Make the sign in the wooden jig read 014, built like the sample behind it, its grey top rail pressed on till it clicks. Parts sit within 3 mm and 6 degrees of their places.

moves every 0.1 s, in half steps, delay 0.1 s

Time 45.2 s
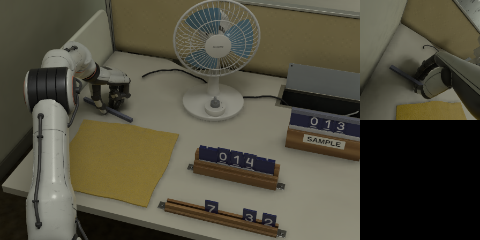C537 R442753610502600502559497580024t521544676i534589677m509589678r486557594l470555584e432653482

Rt500502500i500499500m500498500
Rt501504500i500497500m500495500
hold
Rt501504500i500497500m500495500
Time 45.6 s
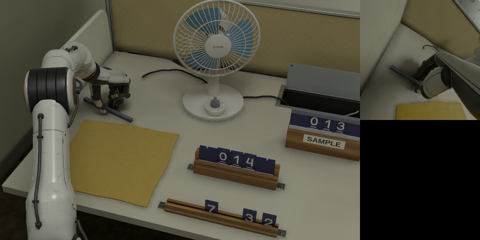C537 R442753610501600502559497580022t520544676i534588677m509587678r486557594l470555584e432653483

Rt501505500i500497500m500495500
Ri500497501m500495500
Rt501506500i500497501m500495500
Rt501506500i500495500m500495500
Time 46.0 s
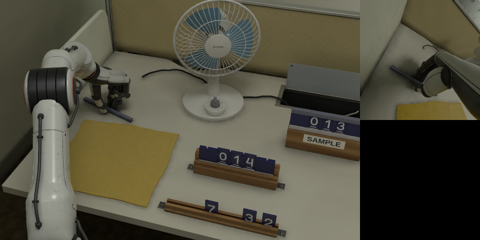C537 R442753610501600502559498580014t521547677i534584678m509580678r486557594l470555584e432653482

Rt500502500i500494500m500499500
R502508496i500494499m500500499
Ri499494500
Rt501508498i499498499m500497499
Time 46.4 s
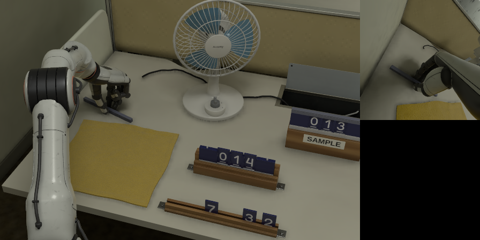C537 R442753610501600502559497580010t521548677i535578678m509579678r486557594l470555584e432653482

Rt501512497i499497498m500495498r500501497l500501497
Rt501515496i499496498m500494498r500500496l501501496
Rr500500496
Rr500500496l501501497
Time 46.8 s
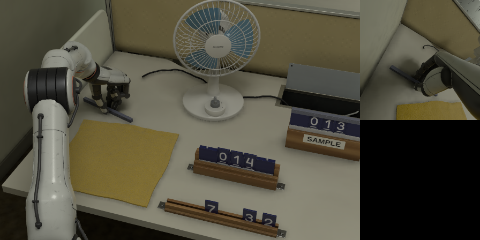C537 R442753610501600502559497580008t521549677i534578678m509578678r486557591l470556582e432653482

Ri498495498r500500496l501501497
Rr500501496l501501497
Ri499495498r500501496l500501497
R502506496
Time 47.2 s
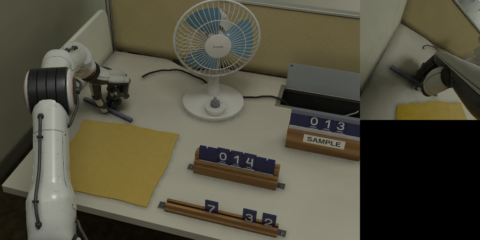C537 R442753610501600502559497580008t521549677i533578678m509578678r486557586l470558577e432653482

R502496496r500501496l500501497
R502482498
R500460498m499494497r500501497l500501497
R500438498
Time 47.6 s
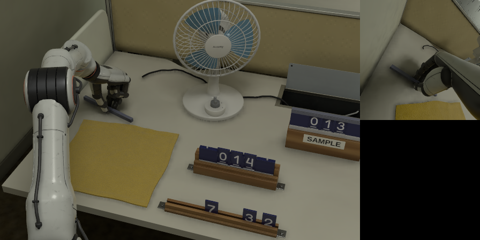C537 R442751610501600502560497580007t521549677i534578678m509578678r486558582l469559574e432653482

R500418498r499502498
R503408494
R518408483
R539420469
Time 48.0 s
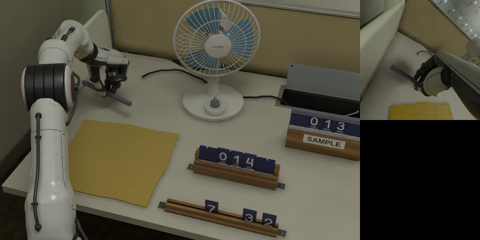C537 R442733610502600503559497580007t521549677i534578678m509578678r486560580l469560572e433648478

R561448451
R574478438
R580496433
R582498433500498500500
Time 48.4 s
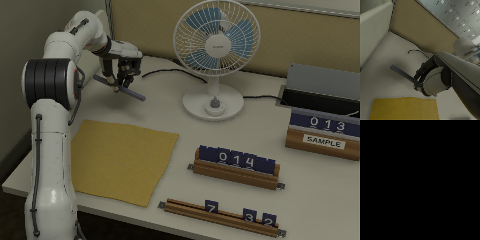C537 R456724599502600503559497580007t521549677i534578678m509578678r486560580l469560572e438639468

R582498433500494500500
R580500433498492500500
R580500433498490500500
R582498431498490500500
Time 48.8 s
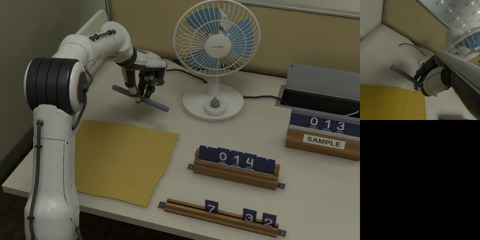C537 R474725584502600503555497583007t521549677i534578678m509578678r486560580l469560572e443632456

R582498431500490500500
R580500433500490502500
R582500433498490502500
R582498431498490500500
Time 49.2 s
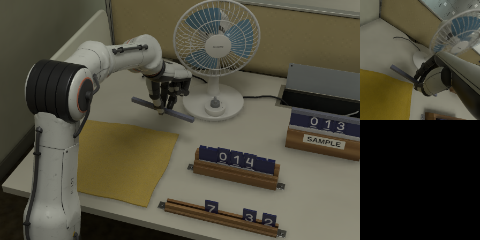C537 R492725569501600503548497588007t521549677i534578678m509578678r486560580l469560572e448627445

R580498433498488500500
R580500433498488500500
R580500435500490500500
R582500431500490500500
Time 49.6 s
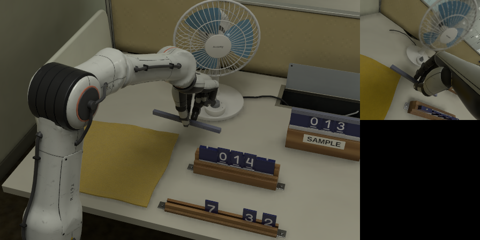C537 R510725555501600503540497591007t521549677i534578678m509578678r486560580l469560572e451626438

R580498433498490500500
R580498435498490500500
R578500437500492500500
R576500438500494500500
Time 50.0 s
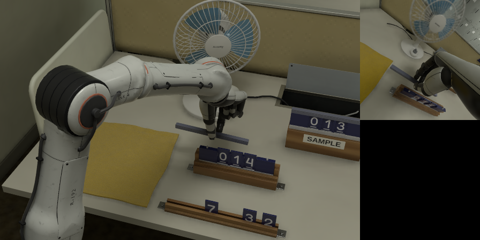C537 R527725541500600503534497594007t521549677i534578678m509578678r486560580l469560572e455625435

R563502447
R550502456
R535500469498500500500
R522498480
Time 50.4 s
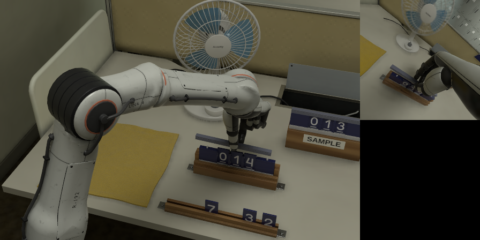C537 R540726530500600503532497595007t521549677i534578678m509578678r486560580l469560572e460626433

R511498489
hold
hold
hold
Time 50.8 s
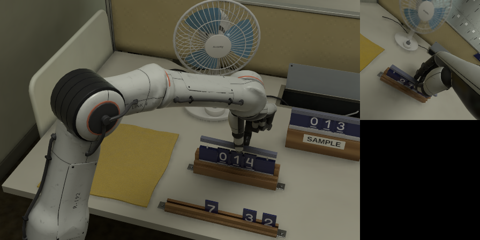C537 R542726528500600502532498595007t521549677i534578678m509578678r486560580l469560572e461627433

hold
hold
Rt500512497i499495498m500493497r500501500
hold
hold
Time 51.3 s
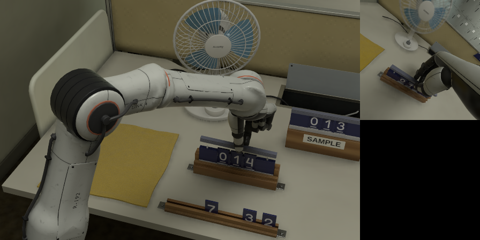C537 R542726528500600502532498595007t521549677i534578678m509578678r486560580l469560572e461627433

hold
hold
R498500500
hold
hold
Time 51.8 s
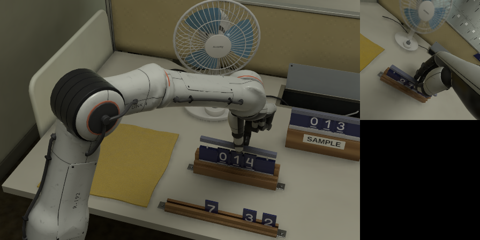C537 R542726528500600502532498595007t521549677i534578678m510578678r486561580l469560572e461627433

R498498498
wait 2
R498504500498498500500
R498508502496498498500
R498510502496498498500
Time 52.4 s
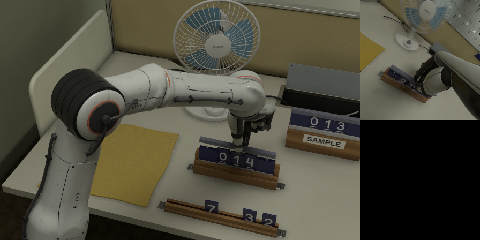C537 R542727528500600501531499595007t521549677i534578678m510578678r486561580l469560572e462627434

R498506500
R498504498
R498502498
R500504498
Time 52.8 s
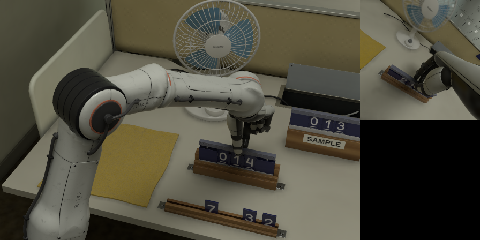C537 R542729529501600500530500595007t521549677i534578678m510578678r486561580l469560572e462627435

R500504498
R498504498
R498504498
hold
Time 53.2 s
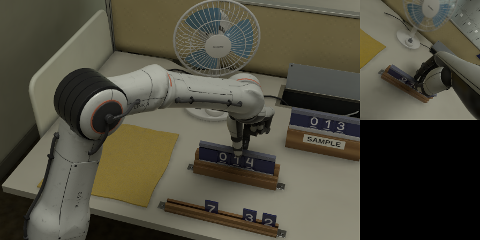C537 R542730529501600500530500595007t521549677i534578678m510578678r486561580l469560572e462627435

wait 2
Rt502523493i498491497m498488494r500500501l501499502
Rt504537485i496485494m498482490r500500502
R498502498t505545479i495480491m498477487r500500501
R498508498r500501499l500500499
R500514498t505544480i496479491
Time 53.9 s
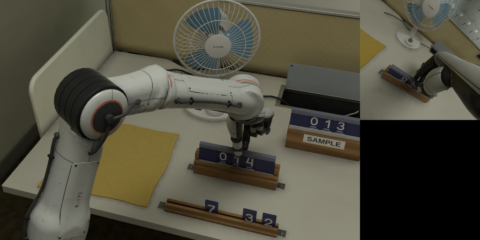C537 R542731529501600500530500595005t521551677i533578678m509577678r486560581l469559574e463627435

R500522498r499501498l500501499
R500528498
R498534498t506545479i494479491m500479489
R498538498
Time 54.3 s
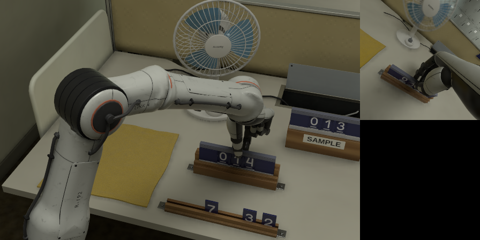C537 R542731529502600500531499595005t521551677i535577678m507577677r485561580l469560572e463627435

R498540498
hold
hold
hold
R498526496
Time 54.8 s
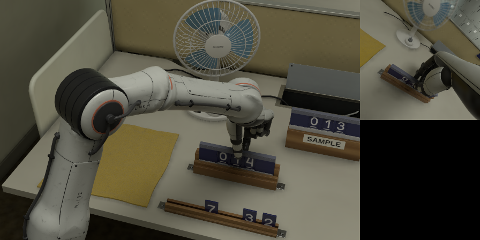C537 R542732529502600501531499595005t521550677i535576678m508576677r485561580l468560572e463628436

R498516496
R498506498
R498496498
R498490498
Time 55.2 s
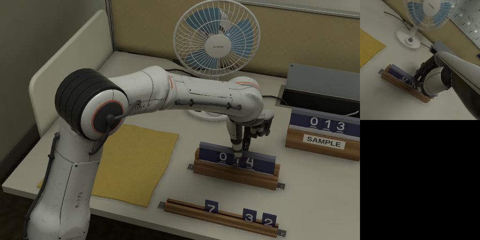C537 R542732529501600500530500595005t521550677i535577678m508577677r485561580l468560572e463628435

R500486498
R500488498
hold
hold
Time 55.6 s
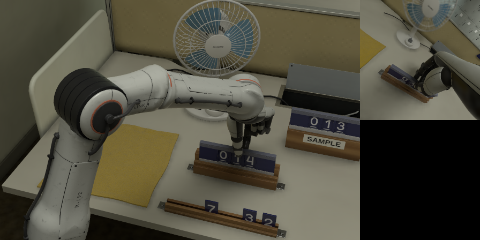C537 R542730529501600500530500595005t521550677i535577678m508577677r485561580l468560572e463627435

hold
R498502498
R498506498
hold
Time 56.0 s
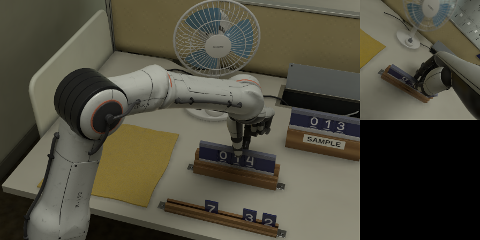C537 R542731529501600500530500595005t521550677i535577678m508577677r485561580l468560572e463627435

R498502498
hold
hold
hold
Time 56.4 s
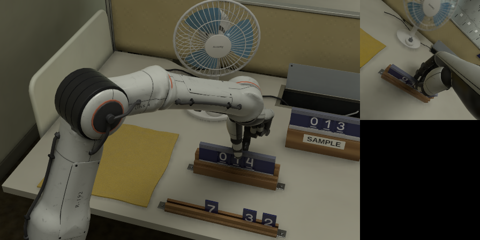C537 R542732529501600500530500595005t521550677i535577678m508577677r485561580l468560572e463627435

Rt504535486i495484493m500484492
Rt501512496i498495498m500494497
Rt500499500i501500500m499500500
Rt500499500i501501500m499501500
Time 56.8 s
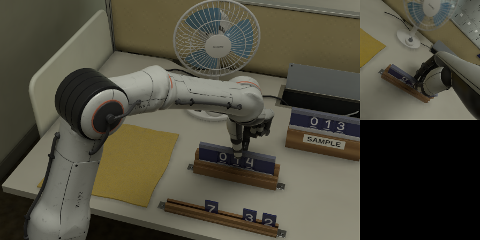C537 R542731529501600500530500595007t521549677i534578678m509577678r485561580l468560572e463627435

Rt500499500i500502500m499502500
Rt500499500i500503500m500503500
Rt500496499i500507500m500506500r500499502l500499502
Rt500495499i499508500m501508500r500500505l500500504
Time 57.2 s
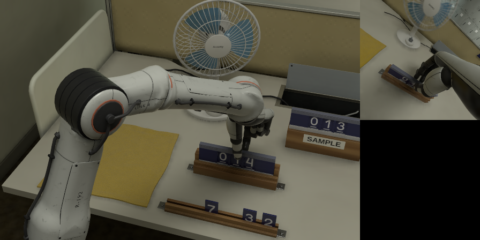C537 R542731529501600500530500595013t521547677i535581678m508580678r485561580l468560572e463627435

Rt500498500r500499506l501498505
Rr500499504l502497508
R500496498t501499500i500503500m500504500r501496506
R500486498t501493500i500508500m500509500r501497505l501498504
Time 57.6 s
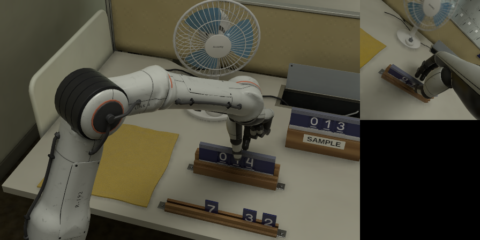C537 R542731529501600500530500595023t521544677i534588678m509588678r485560587l469556580e463627435

R500474498t500488500i500513500m500513500r500498505l500500503
R500458498t500484500i500516500m500516500
R499448492t500483500i500517500m500516500r500500503
R504444474m500511500l501500501
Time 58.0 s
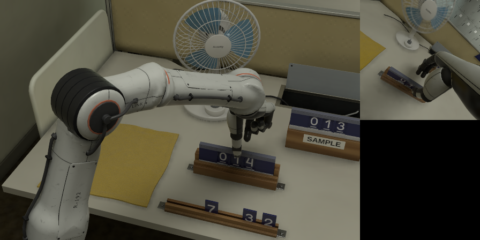C537 R542726529501600500530500595049t521531677i534602678m509602678r486557592l469556584e461627434

R508446453
R512456435
R515472425
R514482429
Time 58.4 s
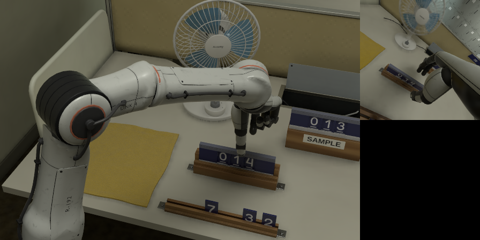C537 R544715517502600500530499595072t521520677i534613678m509613678r486557594l470556585e457624428

R512486437
R509488449
R507490462
R504494480
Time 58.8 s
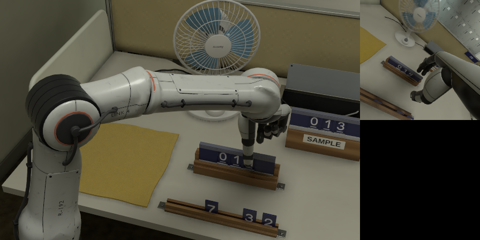C537 R546712506502600501530499595072t521520677i534613678m509613678r486557594l470556585e453623423

hold
R498500498
R498500498
hold
